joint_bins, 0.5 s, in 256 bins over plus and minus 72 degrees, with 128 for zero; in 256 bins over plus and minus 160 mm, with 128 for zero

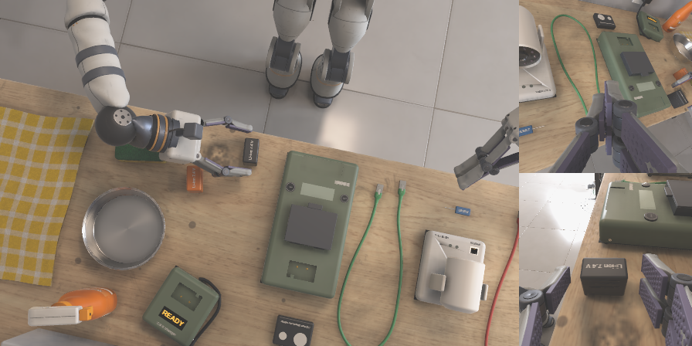R joints 103 47 93 78 146 71 -75, 465 -104 42, -10 86 -50, 99 11 0, 70. L joints 170 -10 -47 107 81 -81 99, 455 265 177, 59 -54 -60, -32 -84 44, 0. Torso joints 418. Camera 632 -33 990, -14 -3 -99, -21 98 0

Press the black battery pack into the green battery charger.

127 127 128 129 127 125 128 64 128 128 128 128 128 128 128 0 128
